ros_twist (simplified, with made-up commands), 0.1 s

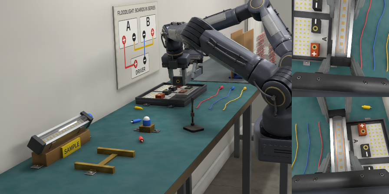R 536 -266 1005, 0 53 -85, 100 0 0, 42. L 536 -150 1005, 0 -26 -97, -100 1 0, 44. Base. Camera -134 1755 1409, 39 -89 -23, -92 -39 -4

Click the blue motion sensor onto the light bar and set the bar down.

right_twist: {linear: {x: 0.000, y: 0.000, z: 0.000}, angular: {x: 0.00, y: 0.00, z: 0.00}}
right_gripper: {position: 0.036}
left_twist: {linear: {x: 0.000, y: 0.000, z: 0.000}, angular: {x: 0.03, y: 0.02, z: -0.04}}
left_gripper: {position: 0.057}
cmd_vel: {linear: {x: 0.000, y: 0.000}, angular: {z: 0.00}}
